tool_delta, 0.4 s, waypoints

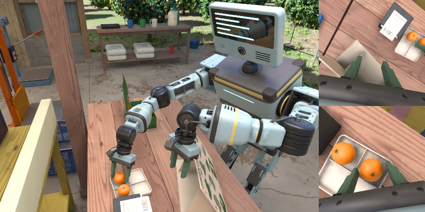R -181 799 759, -17 93 -33, -90 -1 43, 66. L 70 584 591, -13 99 -11, -58 1 81, 50. Base. Camera 835, 0 48 87, 100 0 0

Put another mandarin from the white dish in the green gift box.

R500499501500500500494 L500500500500500500500
